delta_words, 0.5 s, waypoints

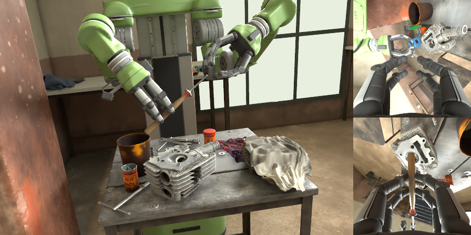R -51 188 654, 56 82 -8, -27 27 92, 7, tips 18 -12 146, 18 11 145, -18 11 146, -18 -12 145. L 92 93 702, -77 53 -36, 60 80 -9, 20, tips 19 18 147, 18 -18 146, -18 -18 147, -18 18 147. Base. Camera 398, -3 29 96, 100 9 0

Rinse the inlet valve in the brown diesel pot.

R left 1 away 1 tipaway 0 close 7t500524487i500464477m499466479r499536477 L left 19 down 13 near 7 tipaway 0 close 18t500494498i500508498m500508498r500492498 B500500500
